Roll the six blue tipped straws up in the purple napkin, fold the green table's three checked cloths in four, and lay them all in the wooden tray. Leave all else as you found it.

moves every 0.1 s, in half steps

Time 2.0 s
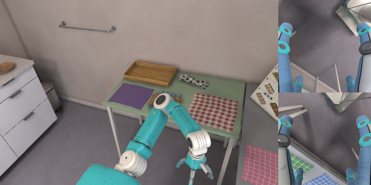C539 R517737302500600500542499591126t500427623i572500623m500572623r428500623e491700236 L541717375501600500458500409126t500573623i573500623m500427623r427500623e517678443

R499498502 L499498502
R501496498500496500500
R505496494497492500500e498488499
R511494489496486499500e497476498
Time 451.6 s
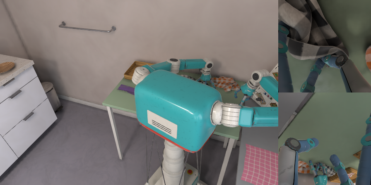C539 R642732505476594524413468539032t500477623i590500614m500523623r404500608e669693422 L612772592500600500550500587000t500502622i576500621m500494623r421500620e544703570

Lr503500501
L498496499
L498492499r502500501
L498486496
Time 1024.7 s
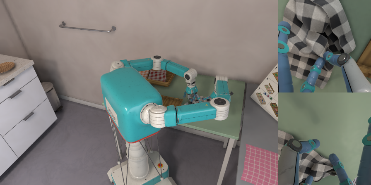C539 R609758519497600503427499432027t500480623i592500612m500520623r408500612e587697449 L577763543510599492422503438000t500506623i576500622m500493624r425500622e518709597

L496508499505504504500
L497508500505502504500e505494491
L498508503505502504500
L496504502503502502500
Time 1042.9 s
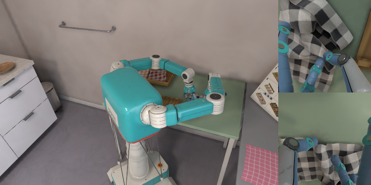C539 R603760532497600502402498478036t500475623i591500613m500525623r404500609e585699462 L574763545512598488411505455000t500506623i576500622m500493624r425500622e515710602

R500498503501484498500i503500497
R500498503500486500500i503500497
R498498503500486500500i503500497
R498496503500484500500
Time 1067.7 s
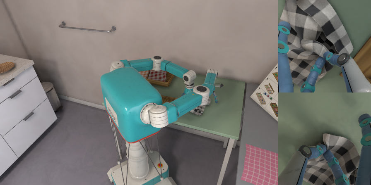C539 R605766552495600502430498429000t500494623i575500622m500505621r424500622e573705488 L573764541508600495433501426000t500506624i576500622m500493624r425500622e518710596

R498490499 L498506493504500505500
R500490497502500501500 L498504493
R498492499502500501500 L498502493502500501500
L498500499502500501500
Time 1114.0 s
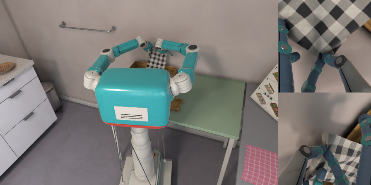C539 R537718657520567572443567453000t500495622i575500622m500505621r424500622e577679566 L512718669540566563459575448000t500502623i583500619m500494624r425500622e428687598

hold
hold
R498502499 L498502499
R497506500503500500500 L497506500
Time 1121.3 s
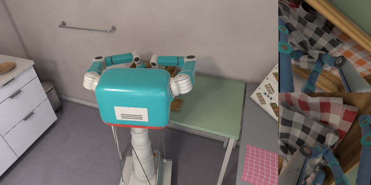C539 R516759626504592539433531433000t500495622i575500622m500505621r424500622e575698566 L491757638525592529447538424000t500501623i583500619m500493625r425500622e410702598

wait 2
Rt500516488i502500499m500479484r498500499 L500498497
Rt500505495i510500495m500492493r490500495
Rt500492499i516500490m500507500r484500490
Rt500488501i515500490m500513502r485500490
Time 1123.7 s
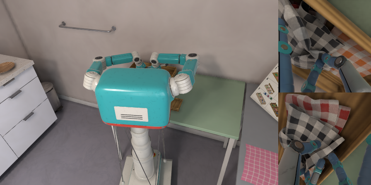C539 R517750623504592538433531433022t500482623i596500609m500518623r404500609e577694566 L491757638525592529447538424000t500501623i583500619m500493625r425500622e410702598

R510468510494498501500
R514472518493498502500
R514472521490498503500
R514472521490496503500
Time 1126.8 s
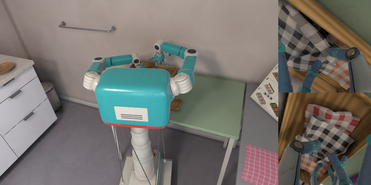C539 R524737634498597524436517426022t500482623i596500609m500518623r404500609e575687568 L491760636525592529447538424022t500519623i593500611m500483623r406500610e409703598

Lt500499500i503500497
hold
Lt500499500
Lr499500499
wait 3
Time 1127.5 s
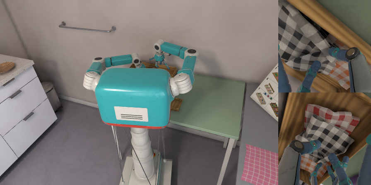C539 R524737634498597524436517426022t500482623i596500609m500518623r404500609e575687568 L491760636525592529447538424023t500518623i596500608m500482623r405500610e409703598

R501496498 L498492496
R502496497 L498486493
R504496498498500499500 L496480492
R505496496 L496474492
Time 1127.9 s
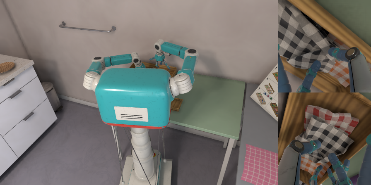C539 R525737634499597524436517425022t500482623i596500609m500518623r404500609e575687568 L490757635525592529447538424023t500518623i596500608m500482623r405500610e408702598

R504496495497498500500 L496470495
R505496496497498500500 L496466495
R507494498 L498466496e498476503
R505494496498500499500 L498468499499502502500
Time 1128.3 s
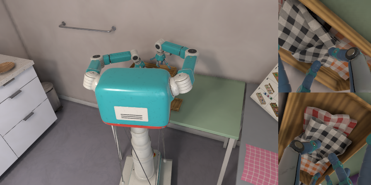C539 R526737633498598522436516425022t500482623i596500609m500518623r404500609e575686567 L490751635525592529447538424023t500518623i596500608m500482623r405500610e407698599

R505496496498498499500 L497472500498504503500
R505496496497498500500 L497480500496506505500
R505494496 L500482500497506508500
R505494496498500499500 L503482500495506509500
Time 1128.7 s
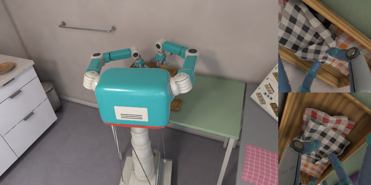C539 R527736633498598520437515424022t500482623i596500609m500518623r404500609e576686567 L489746635522594525442533425023t500518623i596500608m500482623r405500610e408695599

R506496495498498499500 L502484501494506508500
R505496496497498500500 L500484500495508506500
R507494498 L500484500495508506500
R507494498498500499500 L500484500494506508500
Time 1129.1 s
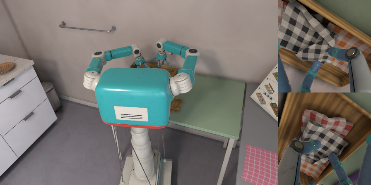C539 R529736632498598519438514423022t500482623i596500609m500518623r404500609e576686567 L489744635518596520437527427023t500518623i596500608m500482623r405500610e411692599

R505494496498498499500 L500484500494506508500
R505496496497498500500 L500484500494508508500
R507494498 L500486500495508506500
R507494498498500499500 L502484501497508508500
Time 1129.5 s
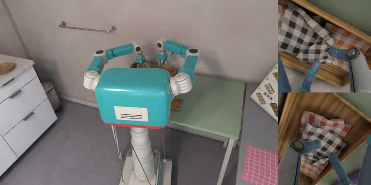C539 R530735632498599517438512422022t500482623i596500609m500518623r404500609e577686567 L489741636513598515431520430023t500518623i596500608m500482623r405500610e415690599

R505494496 L502484501495508509500
R504496495497498500500 L500486500494506508500
R506496495497498500500 L500484500495506506500
R505496496 L500484500495506506500
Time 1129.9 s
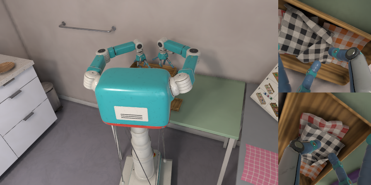C539 R531735632499599515439511421022t500482623i596500609m500518623r404500609e577685566 L489738636508599510427513433023t500518623i596500608m500482623r405500610e419687599

R505496496498500499500 L500486500494506508500
R505496496 L500486500497506508500
R502496497498498499500 L500488500498504506500
R502496497 L500492500498504503500
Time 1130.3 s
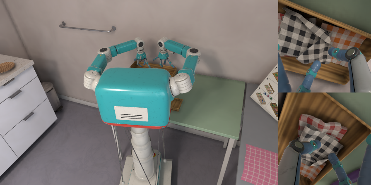C539 R532735631499599514440511421022t500482623i596500609m500518623r404500609e578685566 L489736636504600507424508435023t500518623i596500608m500482623r405500610e423685599

hold
hold
hold
L497498498
R501496498 L497498498500498500500 B500500498
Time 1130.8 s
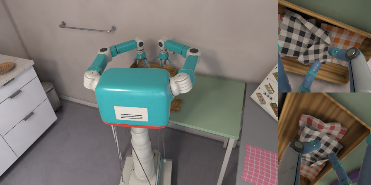C539 R533735631499599514440511421022t500482623i596500609m500518623r404500609e578685566 L489736636503600507423507436023t500518623i596500608m500482623r405500610e423685599

R504496495500502500500 L494496498 B500500495
R509496495 L494496498 B500500491
R513496493500502500500 L492496497500498500500 B500500488
R515496491500502500500 L490498497 B500499486
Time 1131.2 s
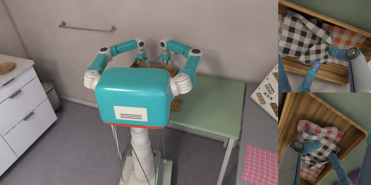C539 R538735629500599514437511423022t500482623i596500609m500518623r404500609e580685564 L491736636503600506423507437023t500518623i596500608m500482623r405500610e424685600

R512498491500504500500 L483498499500496500500 B500499484
R509498495 L479498501 B500498482
R509496495 L474496500500494500500 B500497480
R511496493 L473496499500492500500 B500497480
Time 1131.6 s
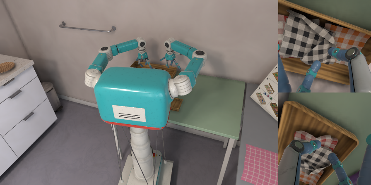C539 R546735624501599514432510428022t500482623i596500609m500518623r404500609e585685557 L493736636503600506422507438023t500518623i596500608m500482623r405500610e424686604

R509498495500502500500 L467496500500492500500 B500496479
R506498495e504494498 L464498500500492500500 B500495478
R506496495 L464498500500492500500 B500494478
R506496495 L463496499500492500500 B500493478
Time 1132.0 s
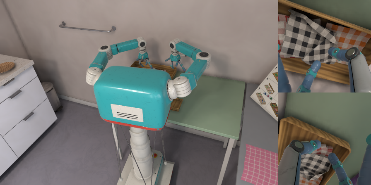C539 R556735619502599514426511433022t500482623i596500609m500518623r404500609e590684549 L494736636503600506421507439023t500518623i596500608m500482623r405500610e423686609

R504498495 L460496499500492500500 B499492477
R502496497 L462498501500492500500e460494502 B499491478
R504496495 L462498501500492500500 B499490477
L463496502500492500500 B499488479
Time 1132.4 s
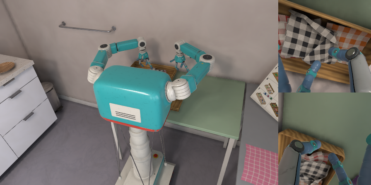C539 R563735614503599514422510438022t500482623i596500609m500518623r404500609e593685541 L494736636504600507421507439023t500518623i596500608m500482623r405500610e422685614

R501498498 L462498501500492500500 B499488479
L463496499500492500500 B499487481
R500496500 L466496499500492500500 B500486483
R500496500500498500500 L468498498500492500500 B500485484
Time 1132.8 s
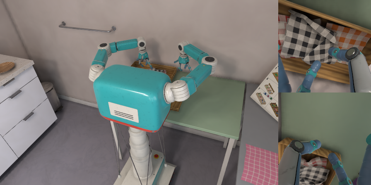C539 R570735608503599513418510443022t500482623i596500609m500518623r404500609e595685534 L494736636504600507421507439023t500518623i596500608m500482623r405500610e420685618

R498498503 L472498501499492502500 B499484488
R492496504500498500500 L470496500500494500500 B499483488
L477496497500496500500 B500483488
R497498500 L484498501500496500500 B500482492
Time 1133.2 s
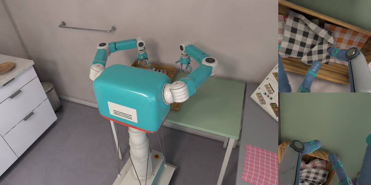C539 R572735606503599513417510444022t500482623i596500609m500518623r404500609e595685531 L492736636503600507422507438023t500518623i596500608m500482623r405500610e419685620

R495498504500498500500 L486498499500496500500 B500482497
R491496505500496500500 L484496498
R491496505 L488496499500498500500
R494498505 L494498498
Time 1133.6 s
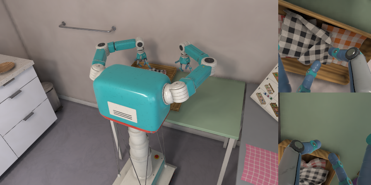C539 R571735607503599513418510443022t500482623i596500609m500518623r404500609e593685531 L490736636503600507423507437023t500518623i596500608m500482623r405500610e417685620

L496498499
R497496500
hold
hold
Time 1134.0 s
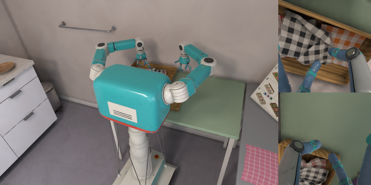C539 R571735608503599513418510443022t500482623i596500609m500518623r404500609e593685532 L489736636503600507423507437023t500518623i596500608m500482623r405500610e416685620

hold
L499498502500502500500t500503500m500497500 B500500500
L499500504500506500500
L501502506500508500500
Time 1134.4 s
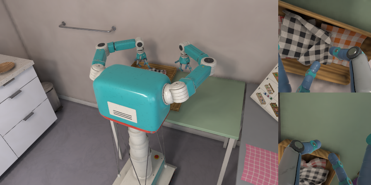C539 R571735607503599513418510444022t500482623i596500609m500518623r404500609e593685531 L489736637503600506421507439027t500520623i596500608m500479623r405500610e416685620

L501506511502510501500
R497498500 L502508514500514503500
L502506514499514502500
L501506516500514500500
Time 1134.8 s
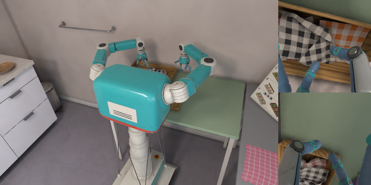C539 R571735608503599513418510443022t500482623i596500609m500518623r404500609e593685532 L490738640503600506415505447029t500521623i596500608m500479623r405500610e418686620

L501506516500514500500
L501506516500514503500
L503506515500514503500
L503506515500516500500
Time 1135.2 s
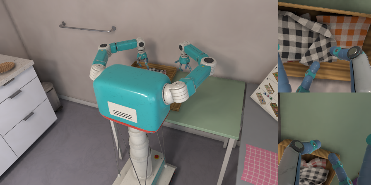C539 R571735608503599513418510443022t500482623i596500609m500518623r404500609e593685532 L491740644502600505410504457029t500521623i596500608m500479623r405500610e420687620

L501506516500516500500
L501506516502514501500
L503508515502514501500
L503508515499514502500
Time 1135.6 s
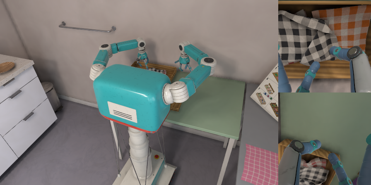C539 R571735608503599513418510443022t500482623i596500609m500518623r404500609e593685532 L492743648502600505406503467029t500521623i596500608m500479623r405500610e422689620

L502510514499514502500
L501510516500514500500
L502512514499514502500
L502512514499514502500
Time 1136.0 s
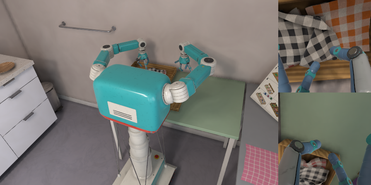C539 R571735608503599513418510443022t500482623i596500609m500518623r404500609e593685532 L492746651501600503403502478029t500521623i596500608m500479623r405500610e425690620

L502512514497514500500
L502514514497514500500
L502512514499514502500
L503510512499514502500
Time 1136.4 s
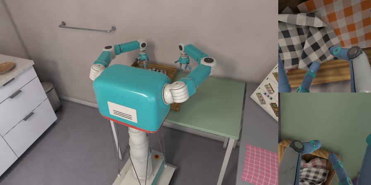C539 R571735608503599513418510443022t500482623i596500609m500518623r404500609e593685532 L492749654500600501401501487029t500521623i596500608m500479623r405500610e428692619

L504510511497512500500
R500496497 L501508508498508499500
L501504506500506500500
hold
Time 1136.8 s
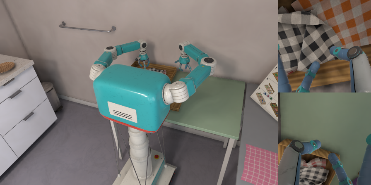C539 R571734608503599513418510443022t500482623i596500609m500518623r404500609e593685532 L493751656500600500400500494029t500521623i596500608m500479623r405500610e431693619

hold
hold
hold
Lt500503501i499500501m500497501r499500499
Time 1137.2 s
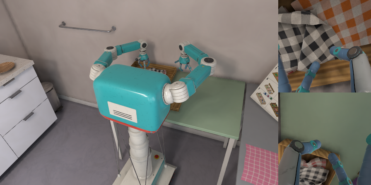C539 R571735608503599513418510443022t500482623i596500609m500518623r404500609e593685532 L493751657500600500400500494029t500521623i596500608m500479623r405500610e431693619

Lt500515505i494500506m500485504r505500504
Lt500531505i485500511m500467504r513500509
Lt500540500i480500512m500457499r519500511
Lt500534496i482500510m500463496r516500508
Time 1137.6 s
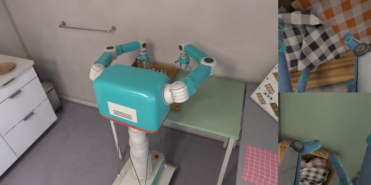C539 R571735608503599513418510443022t500482623i596500609m500518623r404500609e593685532 L493751657500600500400500494101t500557627i580500620m500443627r423500622e431693619

Lt500522495r508500503
Lm500490497r502500500
Li498500501r498500498
Lr497500497
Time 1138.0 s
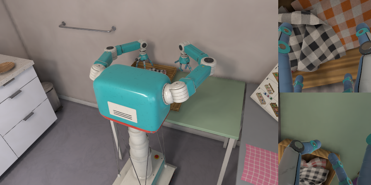C539 R571735608503599513418510443022t500482623i596500609m500518623r404500609e593685532 L493751657500600500400500494126t500572623i573500623m500428624r431500626e431693619

Lt500490500i491500500m500508500r504500497
L498498499t500488500i488500500m500512500r509500497
L499498502t500489499i489500499m500510499
L499496502500498500500t500493499i490500499m500509499r508500499
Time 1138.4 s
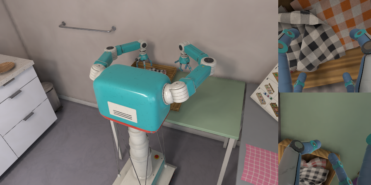C539 R571735608503599513418510443022t500482623i596500609m500518623r404500609e593685532 L493752657500600500400500494107t500560623i560500623m500440624r440500623e431693619

L499496502501496498500t500494500i489500500m500510500r511500500
L499496502501496498500t500495500i488500500m500511500r512500500
L499498502500496500500t500495500i488500500m500512500r511500500
L499498502500496500500t500494500i488500500m500511500r511500500
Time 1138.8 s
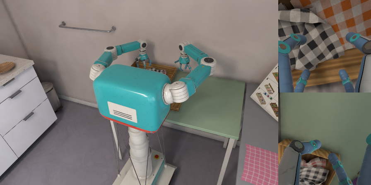C539 R571735608503599513418510443022t500482623i596500609m500518623r404500609e593685532 L493751658500600500400500491087t500553623i546500623m500453623r453500623e431693619

R501498498 L499498502500496500500t500492500i488500500m500512500r512500500
L499498502503496500500t500492500i488500500m500512500r512500500
L499496502503496500500t500491500i488500500m500512500r512500500
L499496502500496500500t500491500i488500500m500513500r512500500
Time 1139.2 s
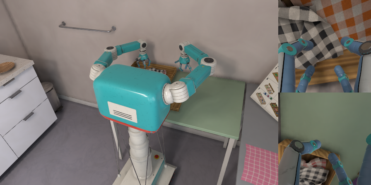C539 R571735608503599513418510443022t500482623i596500609m500518623r404500609e593685532 L493752658501600501401501488063t500542623i532500623m500466624r467500623e431693619

L498498503500496500500t500488500i488500500m500513500r513500500
L499498502500496500500t500488500i489500500m500512500r512500500
L499498502500496500500t500488500i495500500m500506500r506500500
L500496500501496498500t500488500i496500500m500504500r504500500
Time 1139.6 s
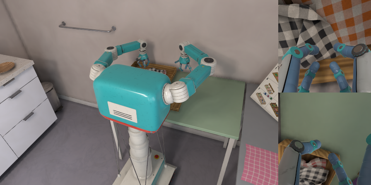C539 R571735608503599513418510443022t500482623i596500609m500518623r404500609e593685532 L493752659500600501401501485038t500529623i522500623m500478624r478500624e432693619

L500496500501496498500t500497499i494500498m500506498r506500498
L497498500t500492497i485500494m500515494r515500494
Lt500498499i498500499m500503499r502500499
Lt500491497i492500496m500509496r509500496
